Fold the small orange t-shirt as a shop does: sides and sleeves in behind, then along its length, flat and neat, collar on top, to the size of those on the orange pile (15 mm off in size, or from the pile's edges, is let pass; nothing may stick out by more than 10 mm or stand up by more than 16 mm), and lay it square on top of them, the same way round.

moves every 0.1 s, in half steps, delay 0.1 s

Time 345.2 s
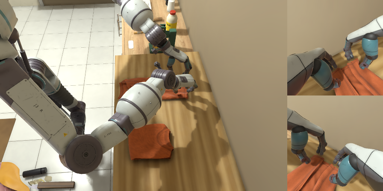C553 R549717427506597525597488523042t521527654i530589655m506589655e447662316 L546718453509596475401512508042t521473653i530411655m506411654e443639555

R520500502 L518500501 B490500500
R520500502 L520500502 B490500500
R520500504 L520500502 B490500500
R520500502 L520500502 B490500500
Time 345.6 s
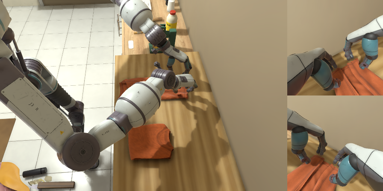C553 R549717427506597525597488523042t521527654i530589655m506589655e445662318 L546718453509596475401512508042t521473653i530411655m506411654e441638553

R518500501 L518500501 B491500500
R516500501 L516498501 B492500500
R514500501 L516500501 B492500500
R512502500 L514502503 B493500500
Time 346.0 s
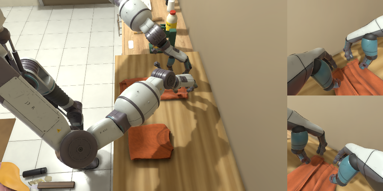C553 R549717427507597525597488523042t521527654i530589655m506589655e443661320 L546717453509596475401512508042t521473653i530411655m506411654e439638551

R510500500 L508500501 B495500500
L506500501 B497500500
R504500501
L502502498
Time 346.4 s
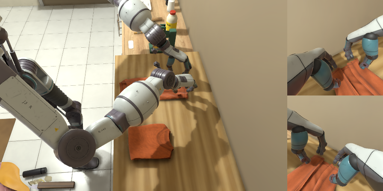C553 R549717427507597525597487523042t521527654i530589655m506589655e442661320 L546717453510596475401512508042t521473653i530411655m506411654e438638550

R502502500
hold
hold
hold
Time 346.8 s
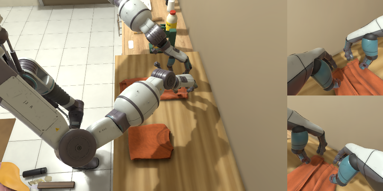C553 R549717427507597525597488523042t521527654i530589655m506589655e442661321 L546718453510596475401512508042t521473653i530411655m506411654e438638550

hold
hold
hold
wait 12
R500506500i500501500 L500506500t500501500i500499500m500499500
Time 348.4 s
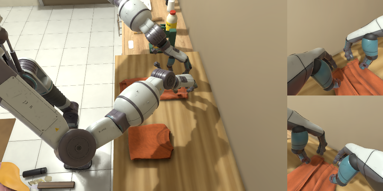C553 R549717427507597525597487523042t521527654i530589655m506589655e442661321 L546718453510596475401512508042t521473653i530411655m506411654e438638550

R500510498500500502500 L500512500500500502500
R498516498499500504500t500499500 L498518500
R498516498 L498518500500500502500
R498520498501500504500 L498520500501500504500
